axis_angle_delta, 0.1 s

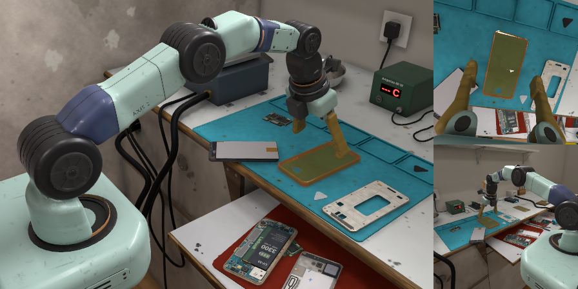R 540 -14 829, 34 -2 -94, -5 -100 0, 100. Camera -74 -507 1283, 51 68 -52, 80 -60 -1

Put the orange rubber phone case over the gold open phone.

position: 0.0 0.0 -1.0
